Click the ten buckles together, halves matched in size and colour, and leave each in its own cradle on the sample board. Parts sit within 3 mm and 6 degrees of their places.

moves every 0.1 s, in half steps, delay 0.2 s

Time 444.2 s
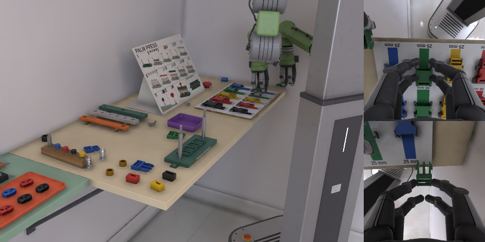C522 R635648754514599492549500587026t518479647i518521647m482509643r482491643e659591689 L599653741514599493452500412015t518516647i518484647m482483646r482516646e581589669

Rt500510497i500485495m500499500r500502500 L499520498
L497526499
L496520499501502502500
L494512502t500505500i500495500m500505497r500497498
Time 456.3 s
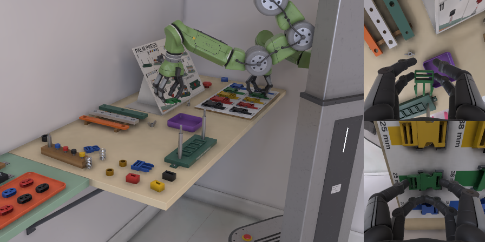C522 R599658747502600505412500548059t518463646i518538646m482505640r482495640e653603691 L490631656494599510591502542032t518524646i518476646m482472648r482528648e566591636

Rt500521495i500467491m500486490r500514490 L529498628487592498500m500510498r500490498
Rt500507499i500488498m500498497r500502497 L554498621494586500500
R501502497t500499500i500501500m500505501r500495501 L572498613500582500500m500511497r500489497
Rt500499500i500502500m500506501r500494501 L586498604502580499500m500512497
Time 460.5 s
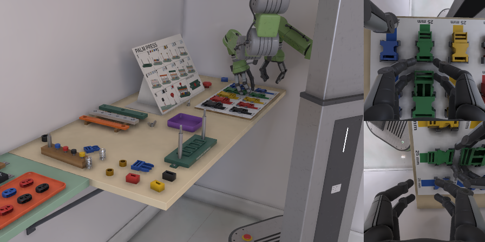C522 R614642751502600505412500548042t518471647i518529647m482529646r482471646e657597688 L584657750533593482452500412032t518524646i518476646m482473647r482527647e570591686

L484500503t500512500i500488500m500518492r500483492
Lt500516500i500483500m500511495r500490495
L497498499t500517500i500482500m500502497r500498497
Lt500499500i500499500m500513495r500488495
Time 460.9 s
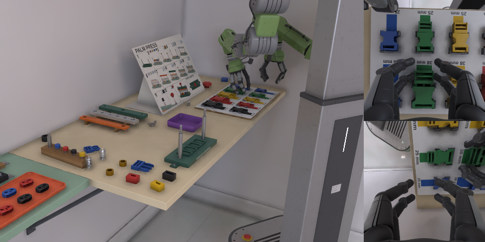C522 R614642751502600505412500548042t518471647i518529647m482529646r482471646e658597688 L579657752533593482452500412048t518533647i518468646m482473646r482527646e569590687

Lt501500500i500499500m500506498r500494498
Lt500499500i500501500m500502499r500498499
Lt500503500i500498500m500499500r500501500
Lm500497501r500503501
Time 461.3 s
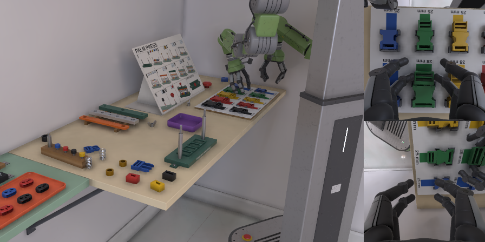C522 R614642751502600505412500548042t518471647i518529647m482529646r482471646e658597688 L579657752533593482452500412063t519539647i518460647m482472644r482528644e569590687

Lt500501500m500495501r500505501
Li500499500m500493501r500508502
Lm500490501r500510501
Lm500491501r500508501
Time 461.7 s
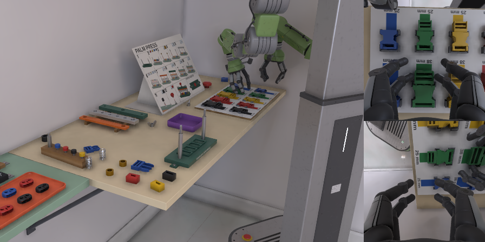C522 R614642751502600505412500548042t518471647i518529647m482529646r482471646e658597688 L579657752533593482452500412067t518541647i518459647m482468645r482532645e569590687

Lr500505500
hold
hold
Lr500501500
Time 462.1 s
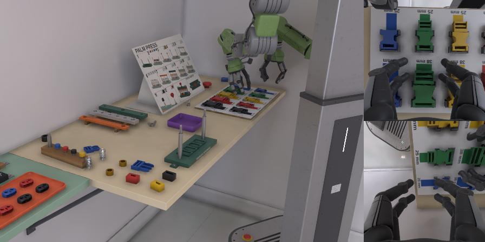C522 R614642751502600505412500548042t518471647i518529647m482529646r482471646e658597688 L579657752533593482452500412067t518542647i518458647m482458646r482541646e569590687

hold
L501492497
L499478498
L496464489503506503500t500495500i500505500m500505500r500495500
L488454477506514511500
Re496524506 L478460455513528521500t500495500i500505500m500505500r500495500e505494484
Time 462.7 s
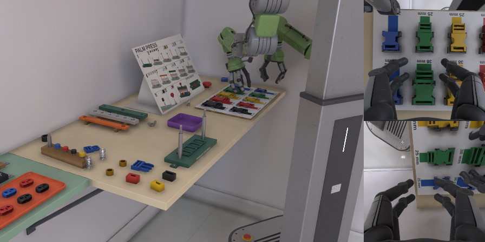C522 R614642751502600505412500548042t518471647i518529647m482529646r482471646e658597688 L579653752532593482451500413066t518541647i518459647m482459646r482541646e569589686

L467476433523544530500t500496500i500505500m500505500r500495500
L458484415531554536500t500490498i500515498m500515498r500485498
L454474410535558535500t500497500i500503500m500503500r500497500
L458470421531550529500t500502500i500497500m500497500r500503500
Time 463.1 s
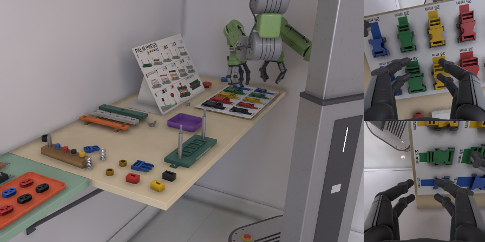C522 R614642751502600505412500548042t518471647i518529647m482529646r482471646e657600689 L572647740510599492429502430050t518533646i518467646m482467646r482533646e573594669

L469476441524538519500i500493501m500493501r500507501
L479488465515524512500
L491496486
hold
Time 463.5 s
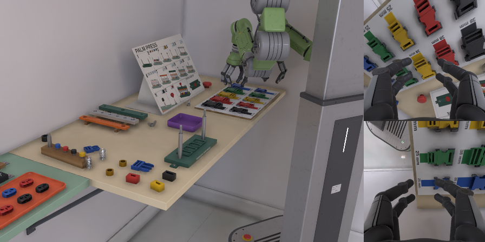C522 R614642751502600505412500548042t518471647i518529647m482529646r482471646e657600689 L564642728495599511412501453054t518535646i518465647m482465647r482535646e575601648

hold
hold
hold
hold
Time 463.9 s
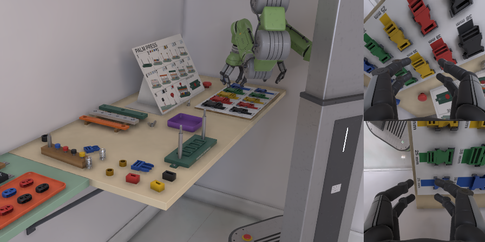C522 R614642751502600505412500548042t518471647i518529647m482529646r482471646e657600689 L564642728495599511411500454054t518535646i518465647m482465647r482535646e575601648

R501498496 L501498496
hold
hold
hold
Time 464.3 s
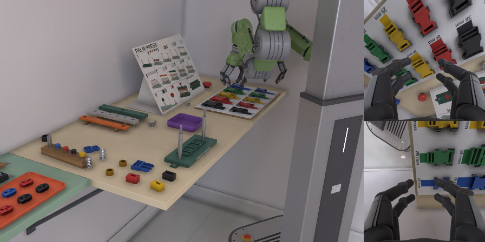C522 R614642751502600505412500548042t518471647i518529647m482529646r482471646e657600689 L564642728495599511411500454054t518535646i518465647m482465647r482535646e575601647

B500501502
B501505508
B502511518
B503517528
B503523538
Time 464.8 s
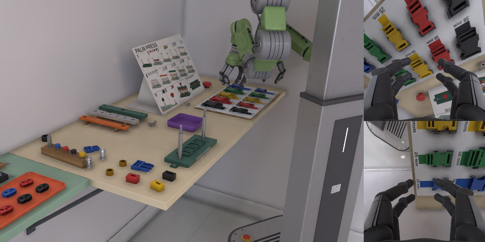C522 R610642750502600505411500545042t518471647i518529647m482529646r482471646e654600689 L561642726494599510413500451054t518535646i518465647m482465647r482535646e573601646

B504528546
R496498495 B504532554
B505537562
B505541568
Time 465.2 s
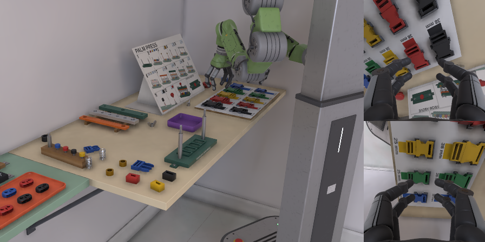C522 R585642743502600505406500534042t518471647i518529647m482529646r482471646e637600688 L539642712493599510420500441054t518535646i518465647m482465647r482535646e562601634

B505544574
B505547579
B505549581
B506550583
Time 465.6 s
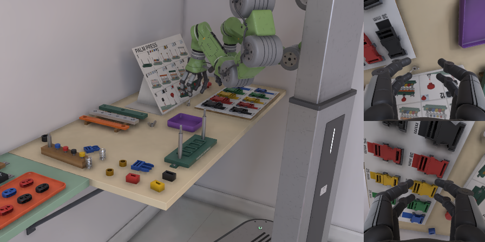C522 R547642724501600505401500513042t518471647i518529647m482529646r482471646e610600681 L509642685491599508434500425054t518535646i518465647m482465647r482535646e548601613

B505550584
B505551585
B505550583
B506548580
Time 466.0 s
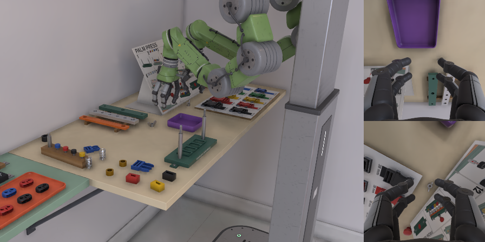C522 R510642693500600505401500489042t518471647i518529647m482529646r482471646e581600666 L483642646490599506454500411054t518535646i518465647m482465647r482535646e538601585

B505546577
B505543572
B505539565
B504535559
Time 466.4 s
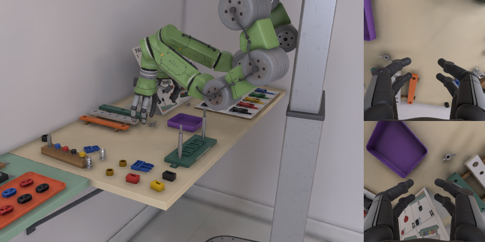C522 R483642657498600505406500467042t518471647i518529647m482529646r482471646e559600647 L467642605489599503475501403054t518535646i518465647m482465647r482535646e534601559

B504531552
B503525543
B503520534
B502514524
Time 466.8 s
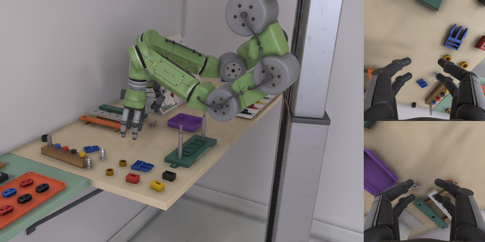C522 R470642629498600505412500453042t518471647i518529647m482529646r482471646e546600632 L462642575488599502490501400054t518535646i518465647m482465647r482535646e535601540

B502509515
hold
hold
hold
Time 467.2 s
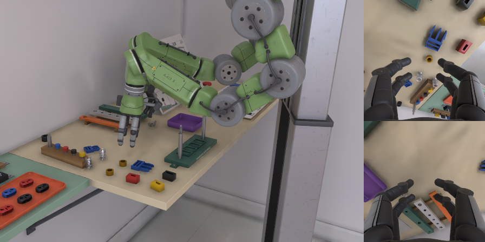C522 R467642620497600505414500448042t518471647i518529647m482529646r482471646e542600626 L461642565488599501495501400054t518535646i518465647m482465647r482535646e536601534

hold
hold
hold
R487500486499516498500 L504504494500506506500
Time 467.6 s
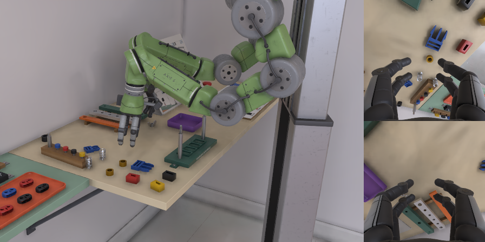C522 R467642621497600504414500448042t518471647i518529647m482529646r482471646e542600626 L462642566488599501495500400054t518535646i518465647m482465647r482535646e536601534

R468504473497534497500 L509508490501514510500
R441508452493558498500 L514514487501522516500
R424510437489578499500 L516518484503528522500
R414510428488590502500 L517520482504532524500
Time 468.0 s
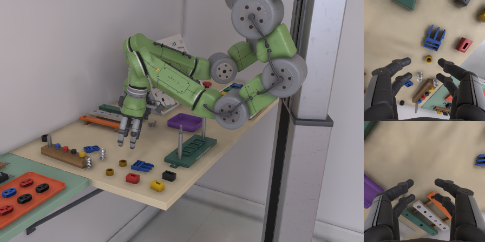C522 R460643615500600502405501470042t518471647i518529647m482529646r482471646e534597625 L463644565482598503486500401054t518535646i518465647m482465647r482535646e541604532

R411510425488592502500 L516518480506532523500
R411512427487592505500e428486474 L515514482506526519500e539508485
R414512428488592508500 L511512488505518513500
R414510428489592510500 L507506496503510509500
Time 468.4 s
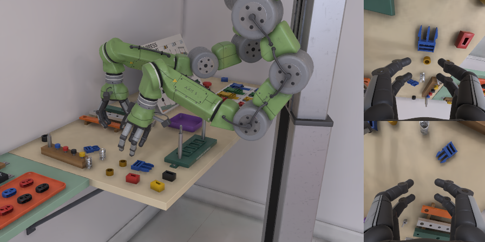C522 R441646600500600495406501534042t518471647i518529647m482529646r482471646e517592620 L465647561468594512465500406054t518535646i518465647m482465647r482535646e554609526

R417508429491588511500
R434508444493572511500
R455506462495548510500 L502500499
R478502480496524508500
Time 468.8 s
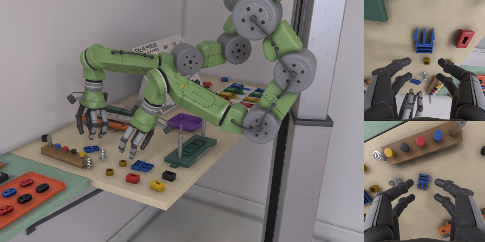C522 R424649586490599492442501581042t518471647i518529647m482529646r482471646e505587613 L466648560465593515461500408054t518535646i518465647m482465647r482535646e558609525

hold
hold
R503500501501500502500
L503500501
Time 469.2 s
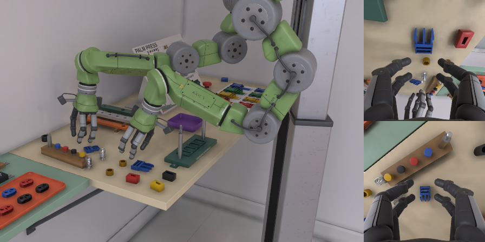C522 R421649583487599492451500587042t518471647i518529647m482529646r482471646e503587612 L466648560465593515461500408054t518535646i518465647m482465647r482535646e558609525

hold
R501498502
hold
R501498504
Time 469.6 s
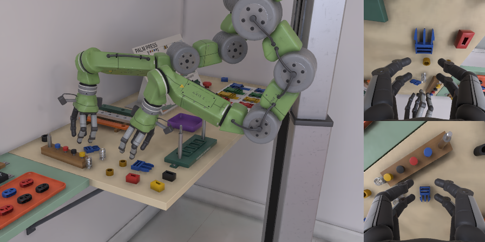C522 R421649583486599493451500587042t518471647i518529647m482529646r482471646e503587612 L466648560465593515461500408054t518535646i518465647m482465647r482535646e558609525

L501500502
hold
R501498502
hold
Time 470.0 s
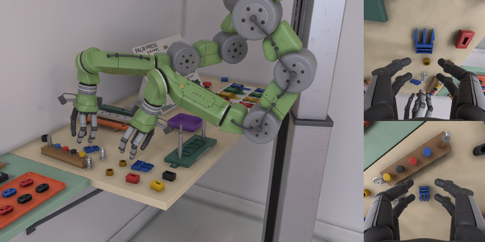C522 R421649584486599493451500587042t518471647i518529647m482529646r482471646e503587612 L466648560465593515461500408054t518535646i518465647m482465647r482535646e558609525

L503498501
R503512501t500503500i500497500m500498500r500502500
R502536499t500506498i500492498m500492498r500508498
R502548499t500502500i500498500m500498500r500502500
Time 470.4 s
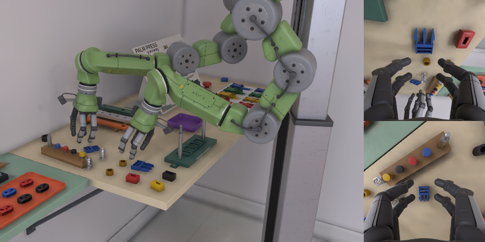C522 R421650584486599493451500587041t518472647i518529647m482529646r482471646e503587612 L466648560465593515461500408054t518535646i518465647m482465647r482535646e558609525

R500544500t500499500i500501500r500499500
R501532502t500504501i500497501m500498501r500502501 L503512501501500502500
R503518501t500505500 L504534501503500508500
R504508501t500505500m500496500 L506546500503500509500
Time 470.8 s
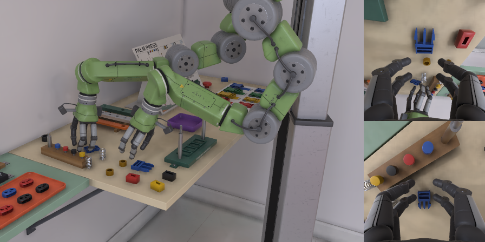C522 R421659584487599493451500587035t518475647i518526646m482526646r482474646e503590611 L466649561465592515461500408054t518535646i518465647m482465647r482535646e558610525

Rt500504500i500495500m500495500r500505500 L504542501503500509500
R503500501r500505500 L503532501t500495500i500506500m500506500r500495500
Rt500505498i500492497m500492498r500508498 L502520499t500489500i500511500m500511500r500489500
R501494502t500511496i500484494m500483494r500517494 L502510499t500493499i500511498m500511498r500489498
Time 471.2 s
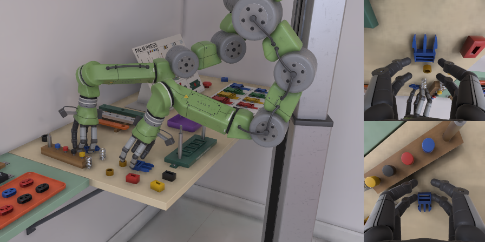C522 R421660584486599493451500587022t518481647i518519647m482522647r482478647e503590612 L466658561460590517461500408052t518534646i518466647m482466647r482535647e563611523

R501482502t500499501i500501501m500496500r500504500 Lt500499500i500501500m500501500r500499500
R506466504500492500500t500496502 Lm500502500r500498500
R516452509500478500500m500496500r500504500 L503500501t500490498i500514497m500512497r500488497
R531452521501456497500m500495499r500506499 L503494501t500477493i500531489m500530489r500470489
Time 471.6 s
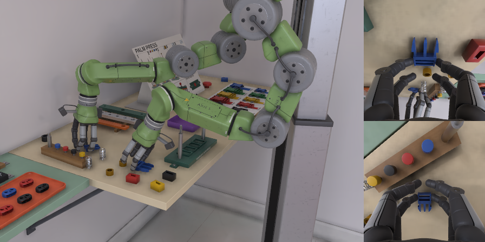C522 R421657584487599492449500586015t518483646i518515646m482522647r482478647e503589612 L466659560460590517461500408042t518529646i518471646m482473646r482527646e563611523

R547458533501432497500i500501500m500494499 L503484501t500468486i500544478m500541478r500460479
R555472538503418497500m500493499r500507499e532516525 L502472506500506500500t500472489i500539482m500526487r500474487e498496501
R559486541505412496500m500493498r500507498 L504466511500514500500t500478492i500532487m500508497r500492497e493498504
R559496541505410496500m500492498r500508498 L504464518500526500500t500484495i500524492m500501501r500499501
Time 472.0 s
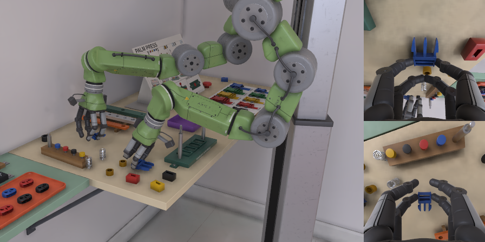C522 R430649590491599489418499557021t518482647i518518647m482522648r482478648e510591616 L466656561460590518459500409037t518526646i518473646m482495639r482505639e563611523

R559500541505410496500m500492497r500508497 L503466527500538500500t500488497i500519495m500496503r500504503
R559500541505410496500m500491497r500509497 L503472535500550500500t500491498i500514496m500493503r500507503
R560500541506410498500 L506480542500560500500t500493498i500511497m500491503r500509503
R560500541504410499500m500490497r500510497 L508488548500568500500t500495499i500508499m500490503r500510503
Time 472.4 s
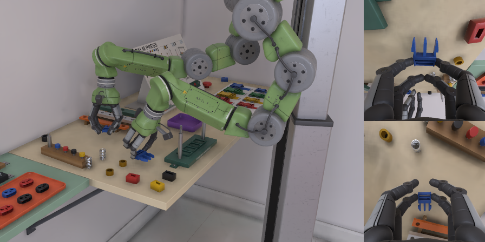C522 R442648598500599490400499497021t518482647i518518647m482521648r482479647e517594620 L467650566466590527438500422039t518527646i518473646m482491642r482509642e559611525

R560500539504410501500 L507492551500570500500t500496499i500507499m500492502r500508502
R560500539504410501500m500489497r500511497 L507496551500570500500t500493498i500510497m500498500r500502500
R560500541504410501500m500489496r500511496e546524512 L507498551502568499500t500490497i500514496m500504498r500496498e468498511
R560496541504410501500m500488496r500512496 L507496551502568499500t500488497i500518495m500509497r500491497
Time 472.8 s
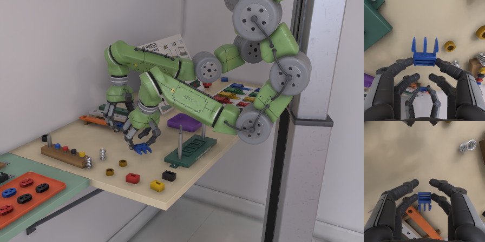C522 R454648606503600494422499438021t518482647i518518647m482521647r482479647e527598623 L469648577483590540408500461040t518528647i518472647m482482645r482518645e550611528

R560490541505410502500 L507490551499570498500t500486496i500520494m500510497r500491497
R562484540503410503500t500503499i500496499m500492497r500508497 L505484551500570500500t500480493i500529490m500515494r500485494
R562484540501410502500t500507498i500491497m500488496r500512496e561502511 L507482551500568500500t500479492i500530488m500513494r500487494
R560484541501412502500t500510496i500486495m500484494r500516494e563492510 L506480549500566500500t500477493i500531489m500510496r500489496e432486536
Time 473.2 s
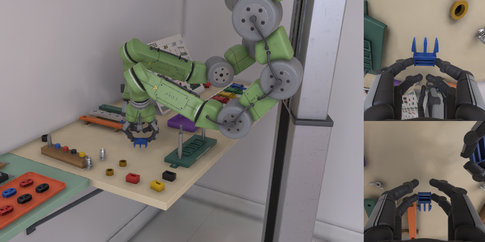C522 R466646615503600499475499403020t518482647i518518647m482521647r482479647e539602626 L471647588505590543401500510038t518527646i518473646m482493641r482508641e537608533

R560484541501412504500m500483494r500517494e565492510 L505480547500562500500t500479494i500529490m500506498r500493498e435486537
R554488534501422502500t500495502i500507503m500495500r500505500e557496506 L505484540500552500500t500481494i500527491m500505498r500495498
R540488524501442502500i500511504m500494500e539494503 L506486530500540500500t500483495i500524492m500502499r500498499
R524494513500466500500m500493499r500507499e522498501 L504492518500526500500t500486496i500520494m500499500r500502500
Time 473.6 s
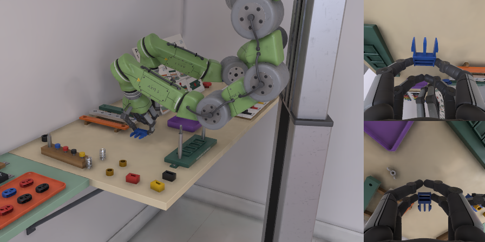C522 R478643623500600500536500407001t518490644i518507643m482521647r482479647e552601627 L472643597523590537415500552038t518526647i518472647m482494641r482506641e525605540

R510498505502486499500i500504501m500492498r500508498e506500500 Lt500488497i500518496m500497502r500504502
Rm500491497r500509497e500500500 L503498501t500489497i500516496m500496502r500505502
Rr500510497 Lm500496502
R502498499500500500500m500490497r500511497 Lt500490497i500515496m500496501r500503501
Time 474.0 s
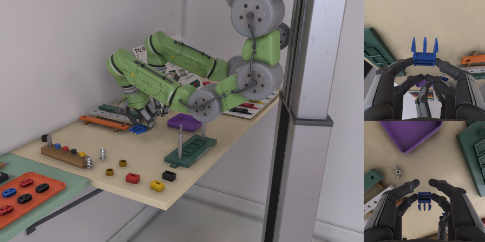C522 R481642625500600500550500413017t518483647i518517647m482521648r482478648e555601628 L472642600527590534421500562039t518527647i518472647m482491643r482510642e522602543

Rm500489497r500511497 Lr500502501
Rm500488496r500512496 Lm500499500r500501500
Rr500513496 Lt500488497i500517495m500502499r500498499
Rm500487496r500514496 Li500518495m500503499r500497499
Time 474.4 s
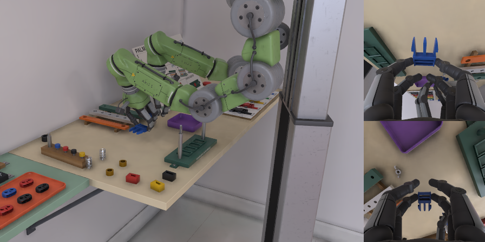C522 R481642625500600500550500413017t518483647i518517647m482521648r482479648e555601628 L473642600527590534421500562039t518527647i518472647m482488643r482512643e522603543

R503500497m500486495r500514495 L501500497t500487497i500519495m500503499r500497499
Rr500515495
R503500497m500485495r500516495 L501498497t500488497i500518495r500500501
Rm500484495 Lt500489497i500516496m500498501r500502501
Rm500484494r500517494 Lt500490497i500514496m500496501r500504501
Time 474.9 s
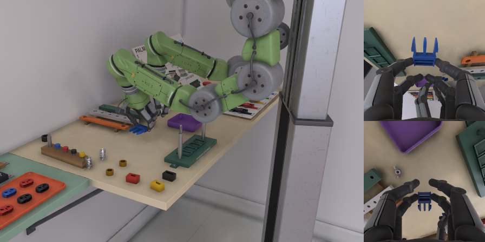C522 R481642624500600500550500413017t518483647i518517647m482521648r482479648e555601628 L472642600527590534421500562039t518527647i518472647m482491642r482510642e522603543

Rm500483494r500518494 Lt500492498i500512497m500495502r500505501
Rr500519493 Lm500495501 B500497495
Rm500482493 Lt500491498i500513497m500498501r500501501 B499491487
Rm500481493r500520493 Lt500489497i500516496m500502499r500498499 B499483476
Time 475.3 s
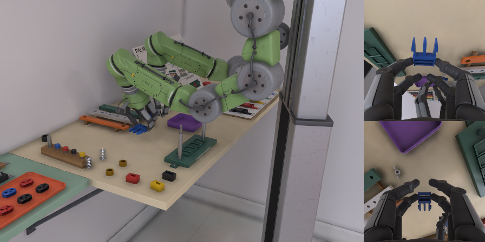C522 R481642625500600500549500413017t518483647i518517647m482521647r482479648e556601628 L473642600527590534421500562039t518527647i518472647m482486644r482514644e522603543

Rr500521492 Lt500488496i500518495m500505498r500495498 B499476467
Rm500480492 B498470457
Rm500479492r500522492 Lr500498499 B497464449
Rr500523491 Lm500501500 B496459441
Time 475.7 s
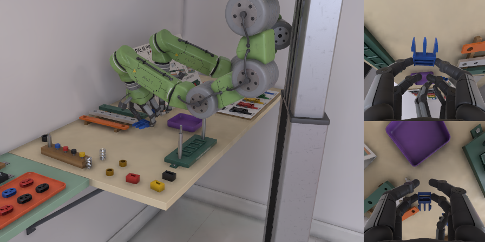C522 R487642642500600501541500409017t518483647i518517647m482521647r482479647e561601638 L476642618530590532427500569039t518527647i518472647m482489643r482511642e520603557

Rm500478492 B495454434
Rm500478491r500524491 B494450428
Rm500477491r500524490 B494447424
Rm500476491r500525490 B494443420
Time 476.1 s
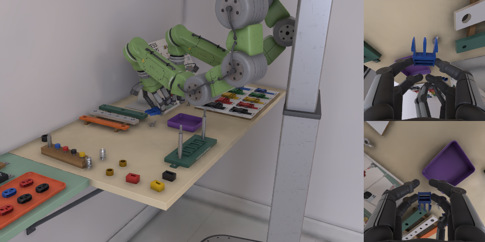C522 R504642674500600500524500403017t518483647i518517647m482521647r482479647e577601657 L489642653536590526441500581039t518527647i518472647m482490643r482510642e521603585

Rm500476490 B494442417
Rm500475490r500526489 B493441415
Rr500527489 B493441415
Rm500474489 B493442417
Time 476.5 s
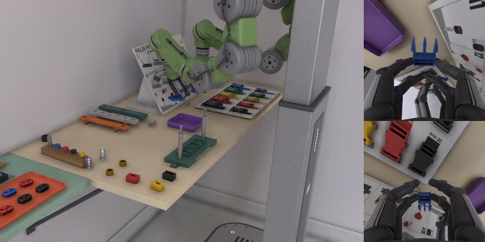C522 R534643711500600500500500400017t518483647i518517647m482521647r482479647e600601677 L514642694541590516462501593039t518527647i518472647m482490643r482510642e529603620

Rr500528488 B494444419
Rm500473489 B494446423
Rm500472488r500529487 B494449427
B495453434
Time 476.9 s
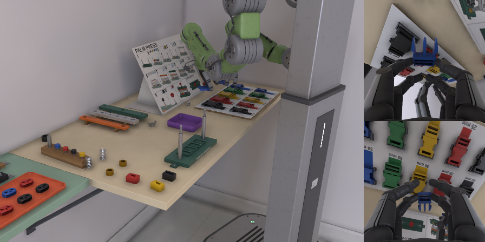C522 R572642739500600500477500403017t518483647i518517647m482521647r482480647e628601690 L549642727543590506485500599039t518527647i518472647m482490643r482510642e545603652

Rm500471488r500530487 B496458439
Rm500471487r500530486 B497464447
Rm500470487r500531486 B497469455
B498475465
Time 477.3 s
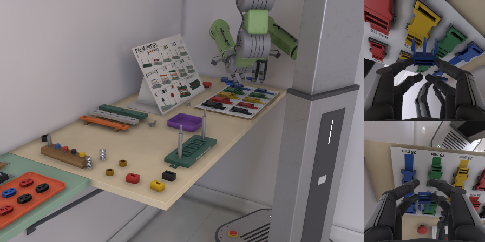C522 R605642754500600500459500409017t518483647i518517647m482521647r482480647e651601696 L580642747543590498503501600039t518527647i518472647m482490643r482510642e562603673

R497498497m500469486r500532485 B499482475
B500489484
Rm500468485r500533485
Rr500533484
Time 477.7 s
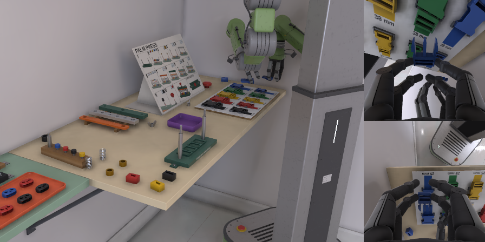C522 R620642759500600500452500412017t518483647i518517647m482520647r482480647e661601697 L594642753543590495511500599039t518527647i518472647m482490643r482510642e571603681

Rm500467485
Rm500466484r500534484
Rr500534483
Rm500465483r500535483
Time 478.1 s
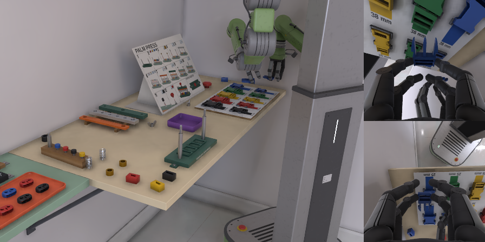C522 R619642759500600500452500412017t518483647i518517647m482520647r482480647e661601697 L594642753543590495511500599039t518527647i518472647m482490643r482510642e571603681

hold
Rr500536482
Rm500464482
hold
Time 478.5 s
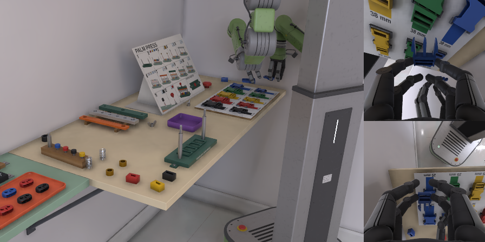C522 R620642759500600500452500412017t518483647i518517647m482520647r482480647e661601697 L594642753543590495511500599039t518527647i518472647m482490643r482510642e571603681

Rm500463481r500537481
Rt500499500i500501500
R503512490498500494500t500496500i500504500m500466482r500533482 L502504506500506500500
R507530478494500487500t500496500 L504512518500516500500
R509544471490500482500m500467482 L507524538502530499500
